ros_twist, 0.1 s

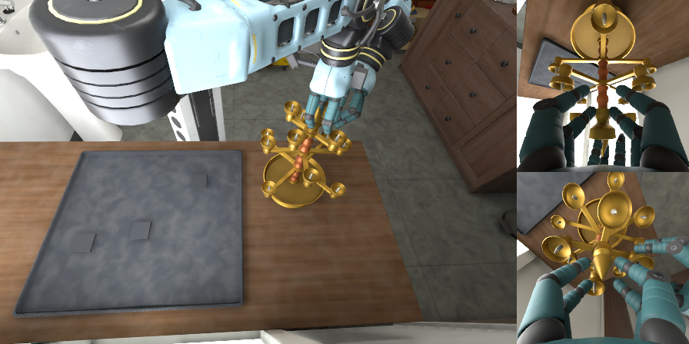R 430 -67 326, 12 2 -99, -14 99 0, 30, tips 18 -23 131, 19 23 131, -19 24 131, -19 -23 131. L 422 10 267, -8 -71 -70, 99 -11 0, 34, tips 19 25 131, 19 -25 131, -19 -17 133, -19 16 133. Base. Camera 527 -448 686, -29 44 -85, 79 61 5

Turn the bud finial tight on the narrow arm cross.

right_twist: {linear: {x: -0.024, y: 0.030, z: 0.002}, angular: {x: 0.06, y: 0.05, z: 2.20}}
right_gripper: {position: 0.030}
right_thumb: {thumb_x: 0.000, thumb_y: 0.000, thumb_z: 0.000}
right_index: {index_x: 0.000, index_y: 0.000, index_z: 0.000}
right_middle: {middle_x: 0.000, middle_y: 0.000, middle_z: 0.000}
right_ring: {ring_x: 0.000, ring_y: 0.000, ring_z: 0.000}
left_twist: {linear: {x: 0.000, y: 0.000, z: 0.000}, angular: {x: 0.00, y: 0.00, z: 0.00}}
left_gripper: {position: 0.033}
left_thumb: {thumb_x: 0.000, thumb_y: 0.000, thumb_z: 0.000}
left_index: {index_x: 0.000, index_y: 0.000, index_z: 0.000}
left_middle: {middle_x: 0.000, middle_y: 0.000, middle_z: 0.000}
left_ring: {ring_x: 0.000, ring_y: 0.000, ring_z: 0.000}
cmd_vel: {linear: {x: 0.000, y: 0.000}, angular: {z: 0.00}}
